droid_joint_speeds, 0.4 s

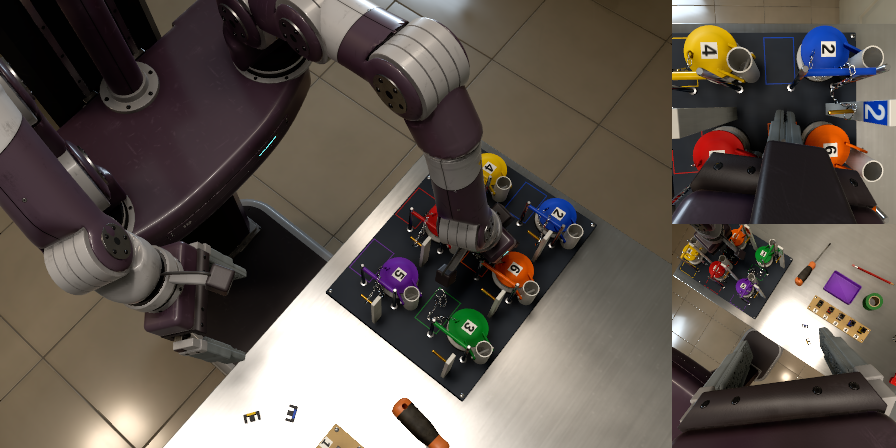R joints 9 -13 4 143 36 34 99, 324 -158 301, 33 28 -90, 69 -73 3, 94. L joints -6 58 5 101 -66 30 147, 474 246 21, 8 44 -89, 98 -20 -1, 3. Torso joints 755. Base. Camera 616 -226 1121, -30 27 -92, 76 65 -6

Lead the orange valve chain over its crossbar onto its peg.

[0.00, 0.00, 0.00, 0.00, 0.00, 0.00, 0.00, 0.00, -0.01, -0.16, -0.09, 0.14, 0.28, -0.05, -0.54, 1.00, 0.000, 0.000, 0.000, 0.000]
